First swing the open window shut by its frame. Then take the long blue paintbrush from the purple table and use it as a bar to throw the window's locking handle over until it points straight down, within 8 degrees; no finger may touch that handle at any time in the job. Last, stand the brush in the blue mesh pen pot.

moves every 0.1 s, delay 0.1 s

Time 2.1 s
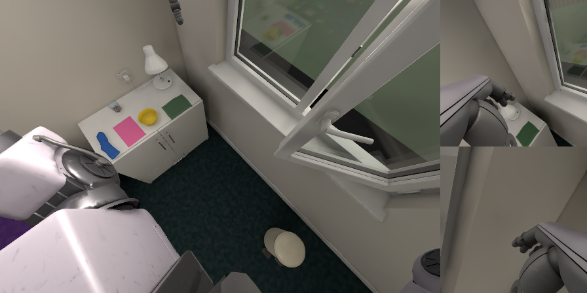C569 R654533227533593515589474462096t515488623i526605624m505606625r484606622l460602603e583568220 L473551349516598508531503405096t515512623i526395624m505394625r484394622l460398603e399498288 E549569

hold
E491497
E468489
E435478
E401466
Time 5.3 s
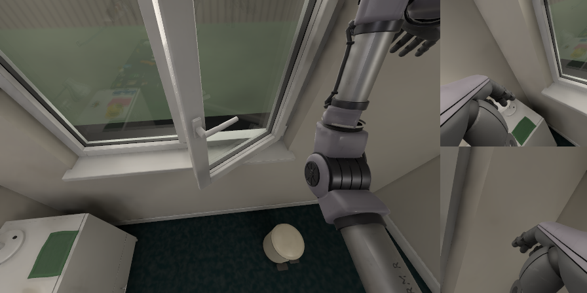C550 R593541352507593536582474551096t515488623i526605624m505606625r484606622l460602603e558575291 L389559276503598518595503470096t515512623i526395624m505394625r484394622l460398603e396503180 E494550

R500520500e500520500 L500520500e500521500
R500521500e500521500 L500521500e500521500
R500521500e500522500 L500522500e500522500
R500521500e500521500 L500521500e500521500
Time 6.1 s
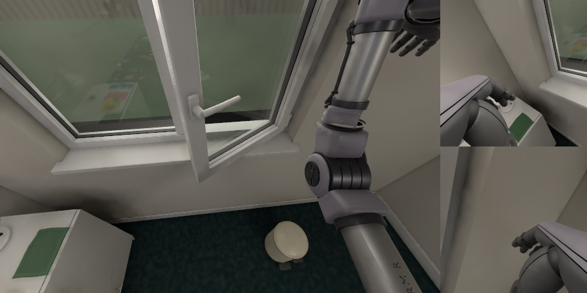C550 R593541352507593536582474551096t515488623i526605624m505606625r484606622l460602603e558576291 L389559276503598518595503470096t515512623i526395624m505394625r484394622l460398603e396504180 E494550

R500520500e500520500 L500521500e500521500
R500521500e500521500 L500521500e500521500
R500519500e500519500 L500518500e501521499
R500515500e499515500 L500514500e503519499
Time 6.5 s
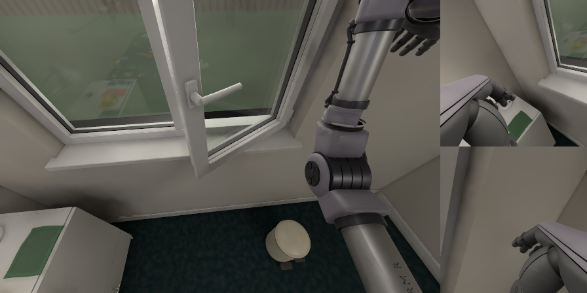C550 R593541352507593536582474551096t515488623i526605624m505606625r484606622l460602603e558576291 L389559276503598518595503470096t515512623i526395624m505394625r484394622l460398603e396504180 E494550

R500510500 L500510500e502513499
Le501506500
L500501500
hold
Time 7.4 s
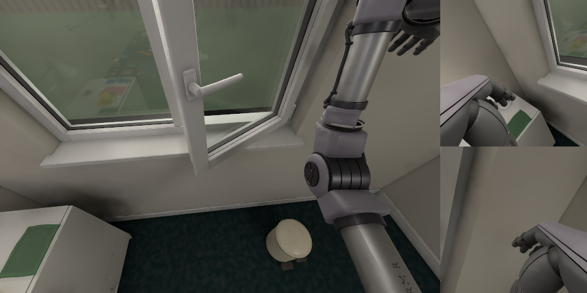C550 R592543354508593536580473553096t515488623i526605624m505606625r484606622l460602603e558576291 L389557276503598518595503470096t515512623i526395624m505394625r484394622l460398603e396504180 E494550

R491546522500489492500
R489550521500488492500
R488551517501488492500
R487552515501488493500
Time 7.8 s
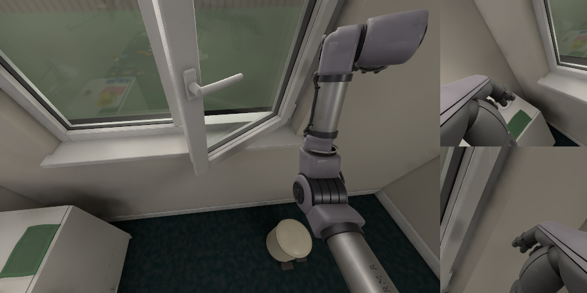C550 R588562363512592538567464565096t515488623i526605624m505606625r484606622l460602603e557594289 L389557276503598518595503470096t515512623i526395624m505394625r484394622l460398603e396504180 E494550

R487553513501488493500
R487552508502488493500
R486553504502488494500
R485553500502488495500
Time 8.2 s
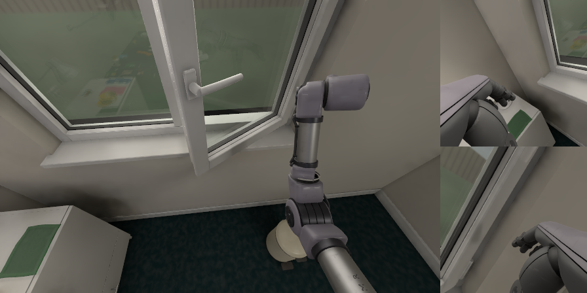C550 R583585367515589542549456575096t515488623i526605624m505606625r484606622l460602603e556614281 L389557276503598518595503470096t515512623i526395624m505394625r484394622l460398603e396504180 E494550

R485552498502488495500
R485552494502488495500
R485551489502488496500
R484551484503488497500
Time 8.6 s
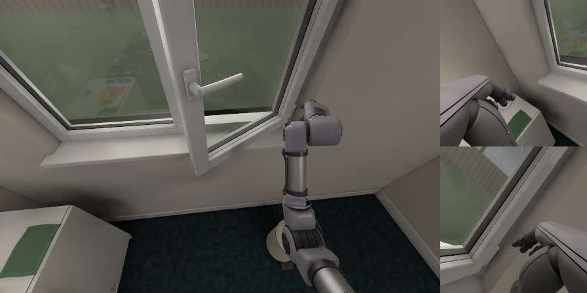C550 R577604367514587547534451580096t515488623i526605624m505606625r484606622l460602603e556632268 L389557276503598518595503470096t515512623i526395624m505394625r484394622l460398603e396504180 E494550

R484548482503489497500
R484548478503489497500
R485547473503489498500
R486544468504489499500
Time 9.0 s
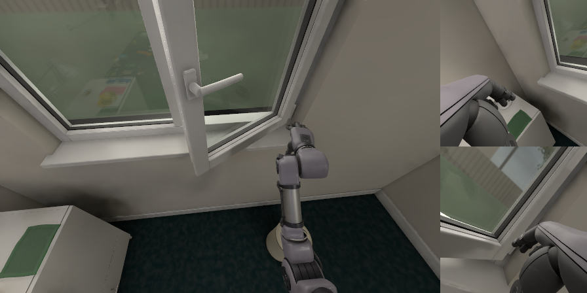C550 R569628358510584553515446583096t515488623i526605624m505606625r484606622l460602603e556647250 L389557276503598518595503470096t515512623i526395624m505394625r484394622l460398603e396504180 E494550

R486539465505490499500
R486536462505491499500
R487533459505491500500
R489530455505491500500
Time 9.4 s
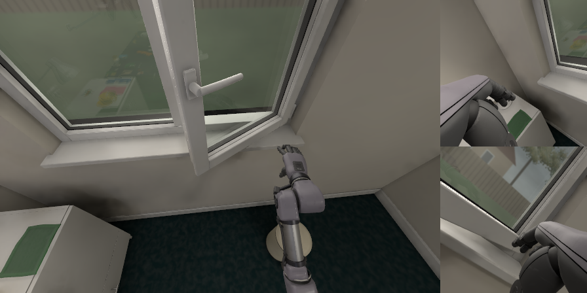C550 R563644342503580560502440580096t515488623i526605624m505606625r484606622l460602603e556657226 L389557276503598518595503470096t515512623i526395624m505394625r484394622l460398603e396504180 E494550

R491526451505492501500
R493519450506494501500
R494513450506495501500
R496510456505496502500
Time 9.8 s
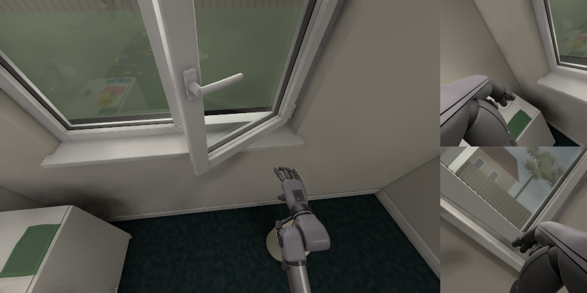C550 R559653324497575566495434575096t515488623i526605624m505606625r484606622l460602603e557660198 L389557276503598518595503470096t515512623i526395624m505394625r484394622l460398603e396504180 E494550

R497507468504497502500
R499503484
R499501495
R500500500
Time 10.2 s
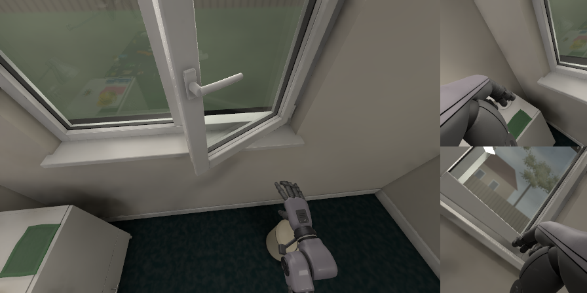C550 R557656310493571570493429570096t515488623i526605624m505606625r484606622l460602603e558657181 L389557276503598518595503470096t515512623i526395624m505394625r484394622l460398603e396504180 E494550

hold
hold
L500501501500500499500
L502503502501500498500
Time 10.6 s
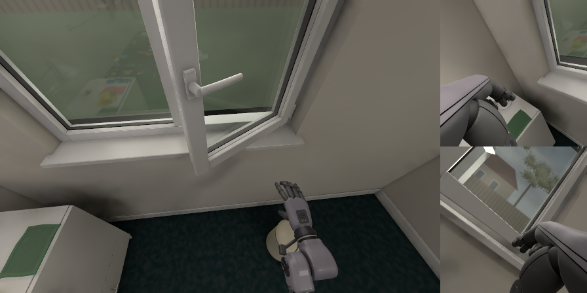C550 R557656310493571570493429570096t515488623i526605624m505606625r484606622l460602603e558657180 L389557276503598518595503470096t515512623i526395624m505394625r484394622l460398603e396504180 E494550

L504507504502501495500
L506511506502501492500
L509514508503501490500
L512516510504501487500
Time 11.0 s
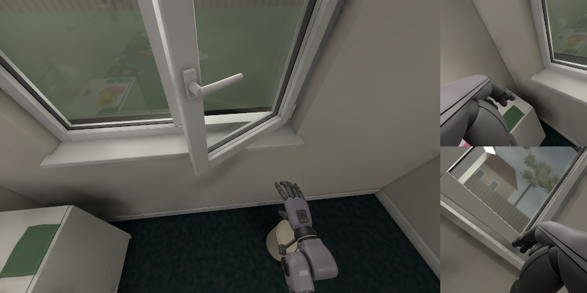C550 R557656310493571570493429570096t515488623i526605624m505606625r484606622l460602603e558657180 L391561278512597520595495469096t515512623i526395624m505394625r484394622l460398603e393506181 E494550

L514518512505500484500
L516520513506500482500
L520521514506499479500
L523522514506499476500
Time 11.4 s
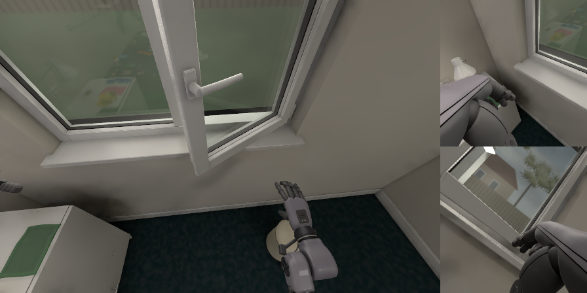C550 R557656310493571570493429570096t515488623i526605624m505606625r484606622l460602603e558657180 L397567283531591526592478468096t515512623i526395624m505394625r484394622l460398603e385513183 E494550

L525520514506498473500
L527519514506496470500
L528515514505495468500
L528513515505494466500
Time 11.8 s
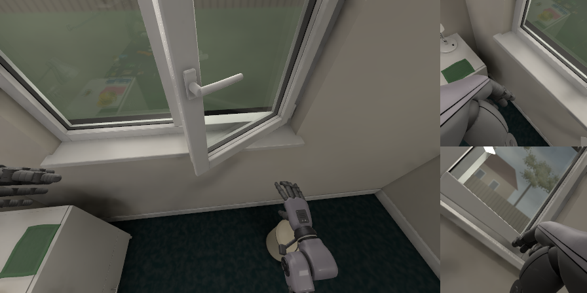C550 R557656310493571570493429571096t515488623i526605624m505606625r484606622l460602603e558657180 L411576290567565536575442468096t515512623i526395624m505394625r484394622l460398603e373526187 E494550

L526510514503492464500
L524507513502491462500
L522504513501490459500
L517501512499489458500
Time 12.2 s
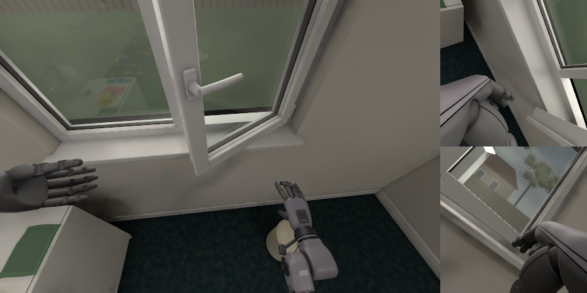C550 R557656310493571570493429571096t515488623i526605624m505606625r484606622l460602603e558657180 L423578296585521548537412472096t515512623i526395624m505394625r484394622l460398603e363547191 E494550

L512500512497487456500
L506501512495487456500
L500502512493487455500
L494504512491486454500
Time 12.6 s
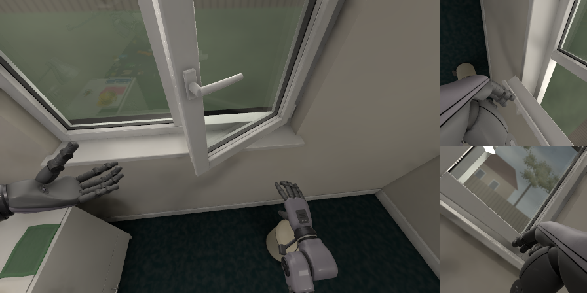C550 R557656310493571570493429571096t515488623i526605624m505606625r484606622l460602603e558657180 L427576302571470564479405479096t515512623i526395624m505394625r484394622l460398603e359575192 E494550

L489507510490487454500
L484513510489487452500
L481519508487487452500
L480524507486488453500
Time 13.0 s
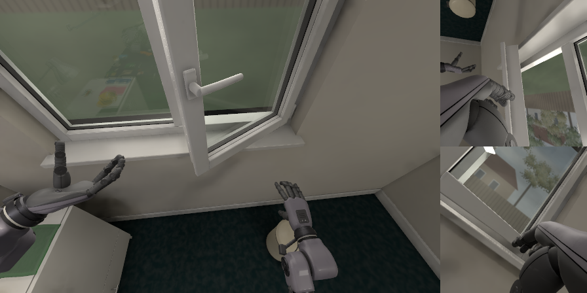C550 R557656310493571570493429571096t515488623i526605624m505606625r484606622l460602603e558657180 L419579307525447581424438482096t515512623i526395624m505394625r484394622l460398603e365604190 E494550

L480530505486489455500
L481535503486489455500
L484540500485490454500
L486546498485491455500
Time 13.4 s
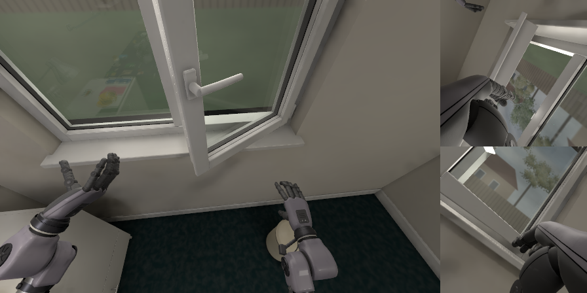C550 R557656310493571570493429571096t515488623i526605624m505606625r484606622l460602603e558657180 L410591310484461591404487477096t515512623i526395624m505394625r484394622l460398603e379629185 E494550

L490547496486491457500
L495547494486492459500
L500547492487493461500
L504546491488494462500
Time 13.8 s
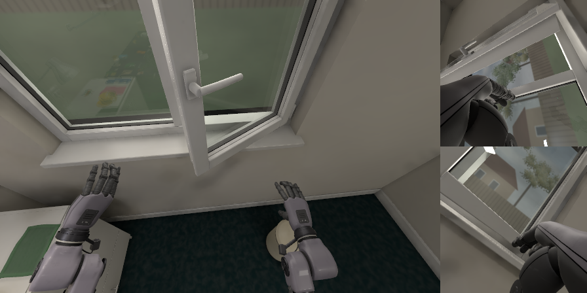C550 R557656310493571570493429571096t515488623i526605624m505606625r484606622l460602603e558657180 L405616308458507590421546460096t515512623i526395624m505394625r484394622l460398603e400646179 E494550

L508546490488494463500
L511541490489495467500
L514538490490495469500
L515534490491495471500
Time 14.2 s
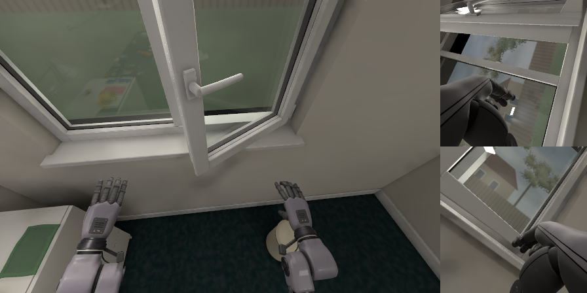C550 R557656310493571570493429570096t515488623i526605624m505606625r484606622l460602603e558657180 L409636303464544583458571444096t515512623i526395624m505394625r484394622l460398603e421654174 E494550

L516529490493496475500
L516525491494497477500
L516522492494498479500
L514517494495498483500
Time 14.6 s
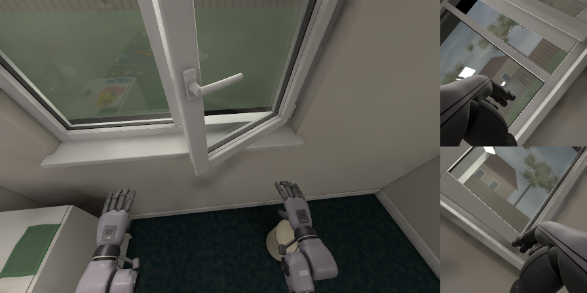C550 R557656310493571570493429571096t515488623i526605624m505606625r484606622l460602603e558657180 L417649299480563575489575435096t515512623i526395624m505394625r484394622l460398603e437657171 E494550

L511513495496498487500
L510510496497499489500
L507507497497499492500
L504505498498499495500
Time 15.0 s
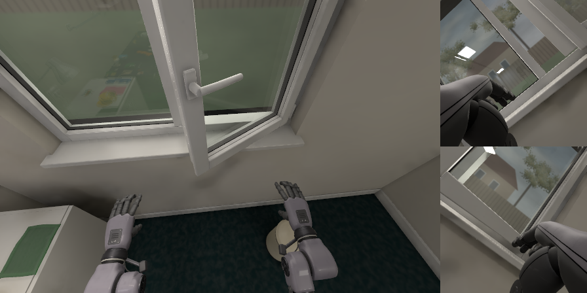C550 R557656310493571570493429570096t515488623i526605624m505606625r484606622l460602603e558657180 L422655296491570571505572430096t515512623i526395624m505394625r484394622l460398603e446657170 E494550

hold
hold
hold
B500502500
B498509500
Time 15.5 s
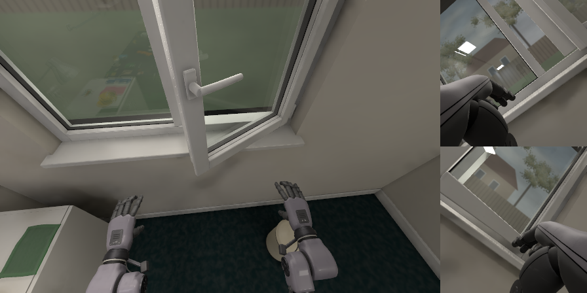C550 R557656310493571570493429570096t515488623i526605624m505606625r484606622l460602603e558657180 L423656296493571570508571430096t515512623i526395624m505394625r484394622l460398603e448657169 E494550

B495521499
B493535499
B491546498
B489554498
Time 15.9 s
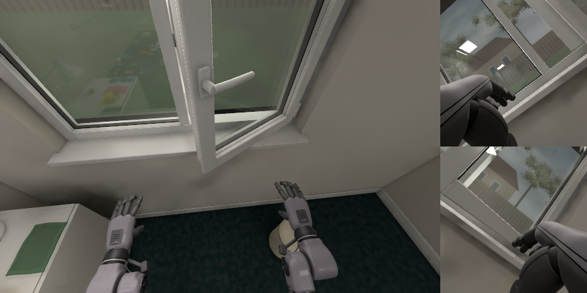C550 R557656310493571570493429571096t515488623i526605624m505606625r484606622l460602603e561657181 L423656296493571570508571430096t515512623i526395624m505394625r484394622l460398603e451657170 E494550

B487560498
B487563498
B487563498
B488559498
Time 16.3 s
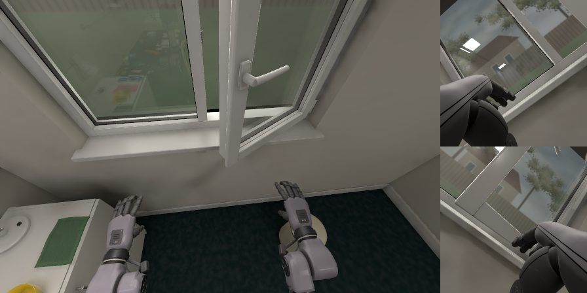C550 R557656309493571570493429571096t515488623i526605624m505606625r484606622l460602603e562657182 L423656296493571570507571430096t515512623i526395624m505394625r484394622l460398603e452657171 E494550

L501500500 B489554498
B491545498
B493535499
B495522500
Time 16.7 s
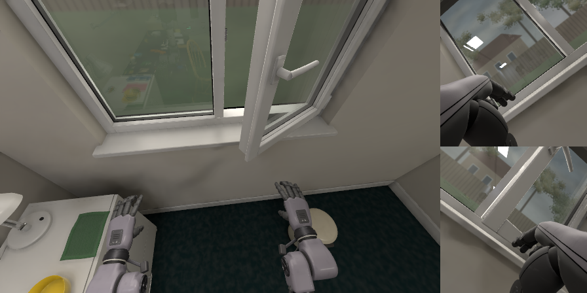C550 R557656309493571570493429571096t515488623i526605624m505606625r484606622l460602603e560657181 L423656296493571570507571430096t515512623i526395624m505394625r484394622l460398603e450657170 E494550

B498510500
hold
hold
hold
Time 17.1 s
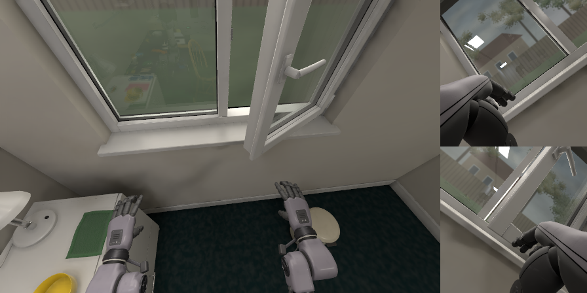C550 R557656310493571570493429570096t515488623i526605624m505606625r484606622l460602603e558657180 L423656296493571570507571430096t515512623i526395624m505394625r484394622l460398603e448657169 E494550

hold
hold
hold
R498490511500496501500
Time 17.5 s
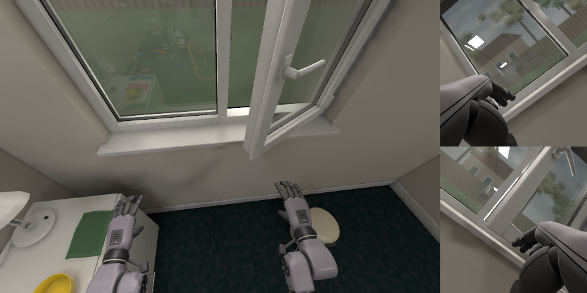C550 R557656310493571570493429570096t515488623i526605624m505606625r484606622l460602603e558657180 L423656296493571570507571430096t515512623i526395624m505394625r484394622l460398603e448657169 E494550

R496479523501493503500
R495468532501489504500
R493463533500487503500
R492457531500486502500
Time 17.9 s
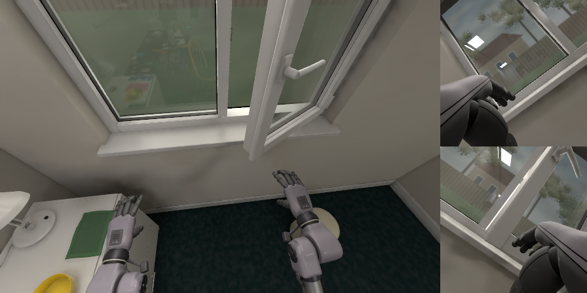C550 R555646320481570569488429569096t515488623i526605624m505606625r484606622l460602603e567658191 L423656296493571570507571430096t515512623i526395624m505394625r484394622l460398603e448657169 E494550

R492455527500485501500
R493452522500484498500
R494452518499485496500
R494457515498487496500
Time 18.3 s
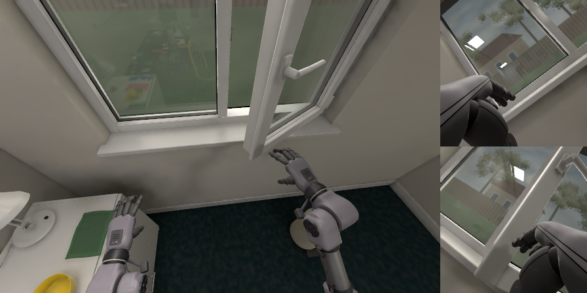C550 R551627330468571563472429565096t515488623i526605624m505606625r484606622l460602603e584655214 L423656296493571570507571430096t515512623i526395624m505394625r484394622l460398603e448657169 E494550

R493464513499489496500
R491479513499493498500
R489490515500497499500
R487497516
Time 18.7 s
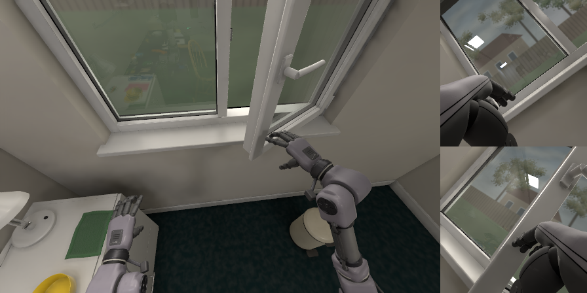C550 R548614336463574557460432562096t515488623i526605624m505606625r484606622l460602603e590648233 L423656296493571570507571430096t515512623i526395624m505394625r484394622l460398603e448657169 E494550

R487499517
R487500518500501500500
R485500521500502500500
R481500526500503500500
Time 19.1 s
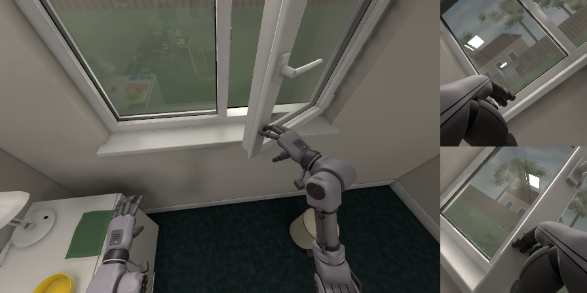C550 R542614344463573557460432561096t515488623i526604625m505606625r484606622l460602603e577649241 L423656296493571570508571430096t515512623i526395624m505394625r484394622l460398603e448657170 E494550

R478500530500504500500i500502499
R477500533500504500500
R478500533500504500500m500502500
R480500533500504500500
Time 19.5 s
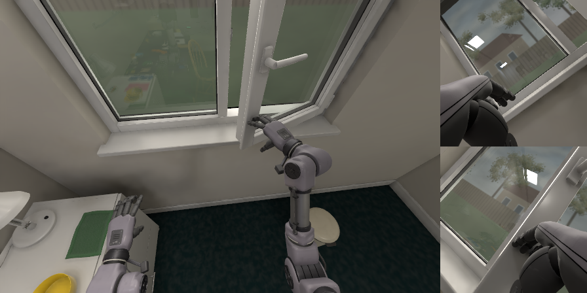C550 R533614357466573559464432564096t515488623i526606624m505605625r484606622l460602603e558647251 L423656296493571570507571430096t515512623i526395624m505394625r484394622l460398603e448657169 E494550

R481500533500504499500
R482500534500504499500
R483500535500504500500i500499501
R485500535501504500500
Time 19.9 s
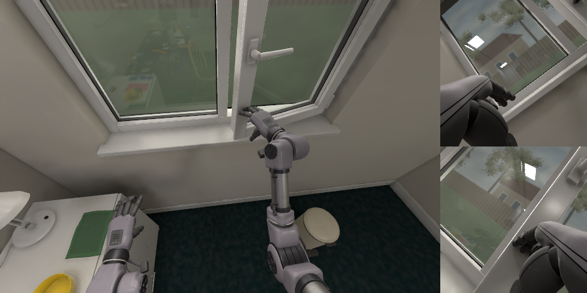C550 R525614371469574560467432566096t515488623i526606624m505606625r484606622l460602603e545640259 L423656296493571570507571430096t515512623i526395624m505394625r484394622l460398603e448657169 E494550

R486500536501504500500
R486500537500504500500
R487499537500504500500
R490499533500503500500m500499500
